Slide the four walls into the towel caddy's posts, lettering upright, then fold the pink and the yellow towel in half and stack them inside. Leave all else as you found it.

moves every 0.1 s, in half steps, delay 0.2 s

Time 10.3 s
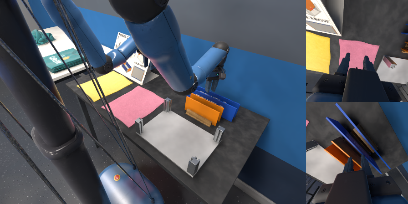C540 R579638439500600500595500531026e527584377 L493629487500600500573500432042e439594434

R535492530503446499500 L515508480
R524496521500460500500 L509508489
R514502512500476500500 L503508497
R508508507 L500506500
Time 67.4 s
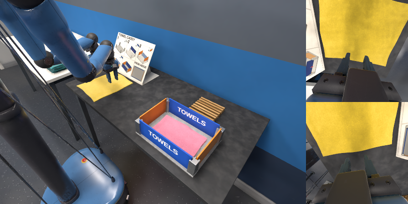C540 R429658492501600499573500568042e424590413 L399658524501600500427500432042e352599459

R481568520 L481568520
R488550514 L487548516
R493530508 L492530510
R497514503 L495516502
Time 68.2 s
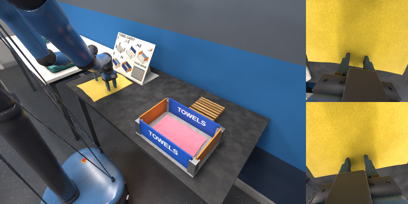C540 R424675497501600500573499568042e422583425 L394675530501600500427501432042e353598463

R500506500500500500490 L498506499499500502490
R500506500500500500490 L498506499500500500490
hold
R500506500500500500490 L499506502498500499490
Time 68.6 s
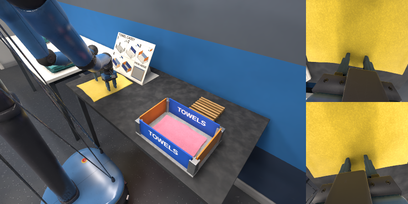C540 R424675497501600500573499568035e422583425 L394675530500600500427500432041e353598463

R500506500500500500490 L501506503498500499490
R500506500500500500490 L502504501500500500490
L500504500500500500490
R500506500500500500490 L500506500500500500492
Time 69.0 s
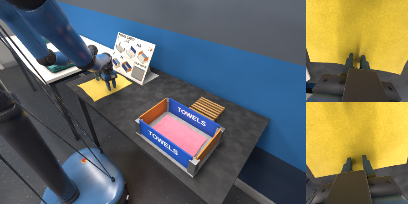C540 R424675497501600500573499568028e422583425 L393675530501600500427500432018e353598463

R500506500500500500490 L500506500500500500493
R500506500499500502490
R501506498497500501491
R503506499498500499492
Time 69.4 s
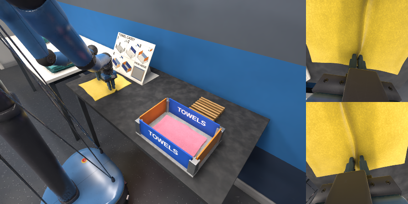C540 R424675497500600500573499568015e422583425 L393675530501600500427501432007e353598463

R503506499500500500492
R503506499500500500492
hold
hold
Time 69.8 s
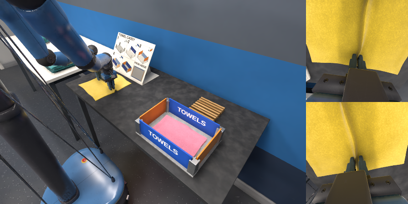C540 R424675497500600500573500568008e422583425 L393675530501600500427501432007e353598463

R502506501
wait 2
R503482499 L502482501
R503458497 L503458499
R503432497 L503432497500500500495
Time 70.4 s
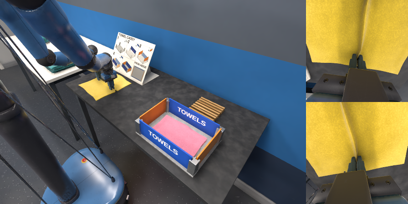C540 R424675497500600500573500568006e422583425 L393675530501600500427500432007e353598463

R502414494 L500414494
R501406492 L501406492
R501406492 L501406492
R504408495 L504408495
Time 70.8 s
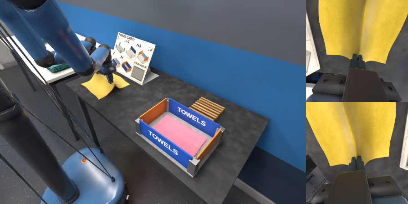C540 R424659497500600500573500568006e422587418 L394659529501600500427501432004e352599460

R510408497502498496500 L507408499501498498500
R520402504512496487500 L514404502511496489500
R529398508519496480500 L524398504519496480500
R534394507523496475500 L527394502523496475500
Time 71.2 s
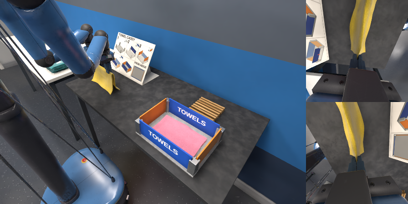C540 R426638496503600503572496569006e422589415 L395638528503600503427504431004e352598461

R536396506524494473500 L530396501526494474500
R543404500524494473500 L536404497526494474500
R551418491522496477500 L546418489522496477500
R568444467513498484500 L562444465515496485500
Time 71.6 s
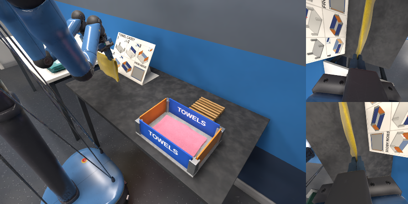C540 R433615498520596521566471569006e422591412 L401615529520596521433529432004e351599459

R579470444 L577470443505498493500
R585488431 L584488433
R583498428500500500500 L583496428
R582500428 L582500428
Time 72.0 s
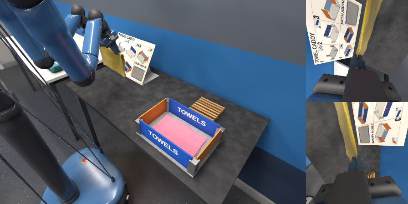C540 R448605489528591530562459567006e424593406 L415605520528591530438541433004e353599457

R582500428 L580500427
R579500429 L579500429
R579500429 L581500429
R582500428 L583500428
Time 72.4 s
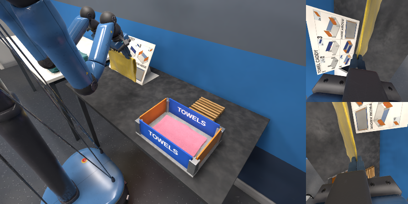C540 R467605473528591530562459567006e429597395 L434604504528591530438541434004e359598456

R583500428 L583500428
R582500428 L582500428
R582500428 L582500428
R579498429 L581500429
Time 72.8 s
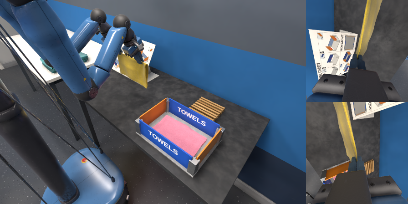C540 R485605458528591530562459567006e431598387 L452604488528591530438541433004e369596454

R576498432 L578500432
R564500444 L564500444
R550500458 L550500458
R530498474 L532500474
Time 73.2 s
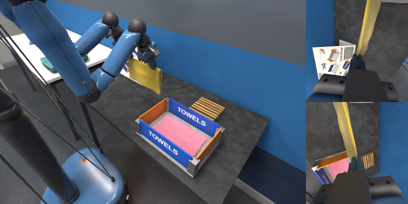C540 R504605441528591530562459567006e436598384 L471605471528591530438541433004e385590449

R517498485 L517498485
R507498494 L507498494
R501498498
hold
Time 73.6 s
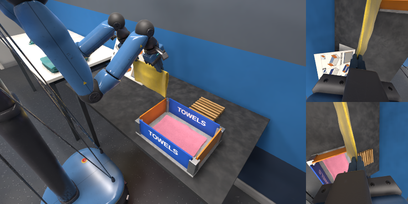C540 R509605437528591530562459567006e438598383 L476604467528591530437541433004e388588448

hold
hold
hold
hold
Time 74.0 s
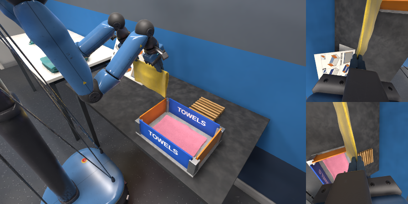C540 R509605437528591529562459567006e438598383 L476604467528591529437541433004e388588448

R498498499
hold
hold
hold
hold
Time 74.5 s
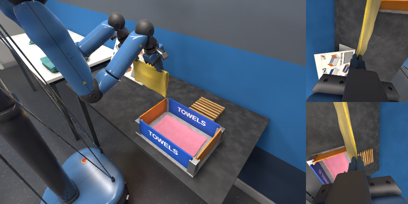C540 R508605437528591529562459567006e438598383 L476605467528591529437541433004e388588448

hold
B500495500
B500487500
B500478500
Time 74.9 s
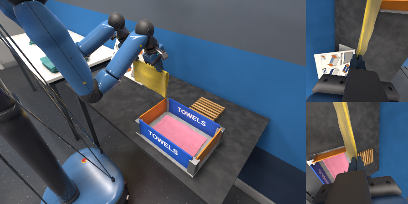C540 R508605437528591529562459567006e438598383 L476605467528591529437541433004e388588448

B500470500
B500463500
R505502493 B499458500
B499453500
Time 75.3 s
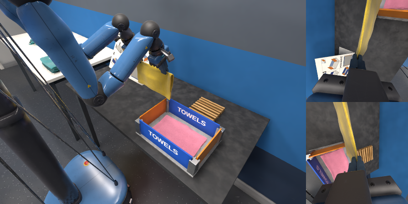C540 R516604430529591529562459567006e444598377 L483604460529591529438541433004e395588442

B500450500
B500449500
B499448500
B499449500
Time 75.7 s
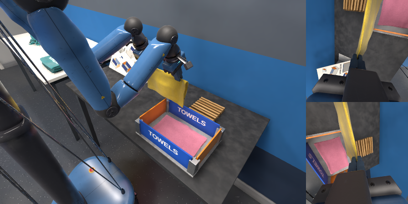C540 R531605414529591529562459567006e459598363 L499604445528591529437541434004e409588428

B500452500
B500456499
B500461499
B500468500
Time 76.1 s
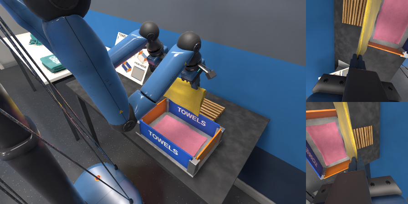C540 R547605398528591530562459567006e475598347 L515605429528591530437541434004e425588412

B500476501
B499484500
B500492500
hold
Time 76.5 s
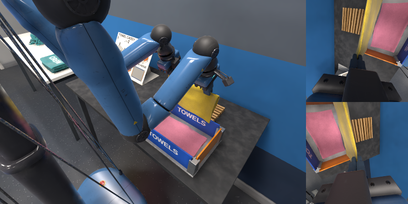C540 R557605389528591530562459567006e485598337 L524605420528591530437541434004e436588402

hold
hold
hold
hold
